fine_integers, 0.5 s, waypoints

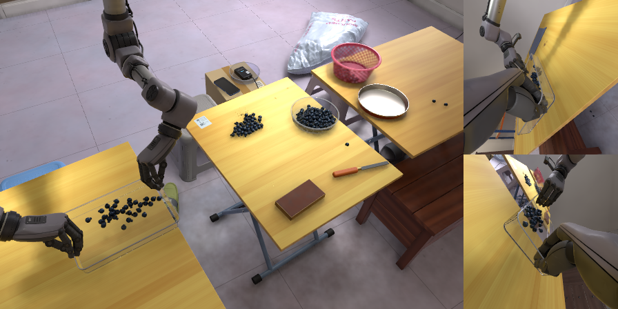R 523 -139 99, 43 19 -88, -3 98 20, 0, tips 14 41 124, 21 52 125, 5 54 126, -11 55 122, -28 48 109. L 443 114 100, 46 -10 -88, -3 99 -13, 0, tips 14 -41 124, 21 -53 125, 5 -53 126, -11 -54 122, -28 -48 109. Base. Camera 1061 -16 905, -57 34 -75, 51 86 1
52301,-13909,9913,234,26822,2799,0,1435,4135,12363,2089,5242,12495,500,5354,12583,-1146,5494,12200,-2833,4832,10944,44343,11396,9954,-810,26647,-1646,0,1425,-4135,12367,2089,-5258,12526,500,-5330,12554,-1134,-5360,12201,-2834,-4838,10941,0,0,0

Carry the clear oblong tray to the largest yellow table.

52380,-13762,9946,307,26817,2812,0,2335,7836,10162,1891,3186,11449,500,3954,11783,-1046,4594,11800,-2870,4887,10939,44417,11531,10007,-861,26628,-1645,0,2225,-7935,10166,1889,-3058,11426,500,-4078,11909,-1034,-4460,11801,-2871,-4893,10936,-267,-4662,-68
